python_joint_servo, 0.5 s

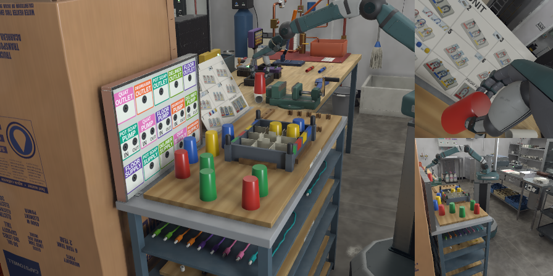R joints 77 45 67 28 0, 241 -711 223, 1 -6 -100, 23 -97 6, 39, tips 15 18 125, 24 72 125, 7 72 125. Torso joints 704. Base. Camera 1746 520 689, -63 -68 -37, -72 70 -5
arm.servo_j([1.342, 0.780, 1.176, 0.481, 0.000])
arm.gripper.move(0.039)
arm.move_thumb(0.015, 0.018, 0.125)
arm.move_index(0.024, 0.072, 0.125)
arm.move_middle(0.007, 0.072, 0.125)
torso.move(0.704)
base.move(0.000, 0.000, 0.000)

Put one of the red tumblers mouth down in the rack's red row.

arm.servo_j([1.193, 0.568, 1.516, 0.360, 0.000])
arm.gripper.move(0.024)
arm.move_thumb(0.016, 0.029, 0.123)
arm.move_index(0.023, 0.067, 0.124)
arm.move_middle(0.007, 0.067, 0.124)
